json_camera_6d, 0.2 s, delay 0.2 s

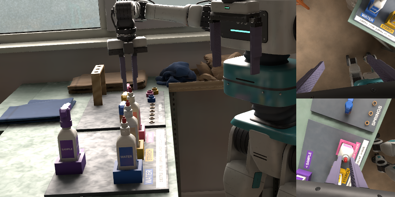R -61 -40 1666, 6 96 27, 99 -10 13, 23. L 226 -86 1266, 6 96 27, -57 -19 80, 128. Base. Camera 610, -6 -96 -27
{"right": {"position": [-0.061, -0.040, 1.666], "rotation": [-0.156, -0.259, 0.953, 0.986, -0.100, 0.134], "gripper": 0.023}, "left": {"position": [0.226, -0.086, 1.266], "rotation": [-0.822, 0.204, -0.532, -0.566, -0.191, 0.802], "gripper": 0.128}, "base": [0.000, 0.000, 0.000]}

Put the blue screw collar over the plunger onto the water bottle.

{"right": {"position": [-0.062, -0.057, 1.666], "rotation": [-0.165, -0.259, 0.952, 0.984, -0.104, 0.142], "gripper": 0.049}, "left": {"position": [0.226, -0.085, 1.266], "rotation": [-0.822, 0.204, -0.532, -0.566, -0.191, 0.802], "gripper": 0.128}, "base": [0.000, 0.000, 0.000]}
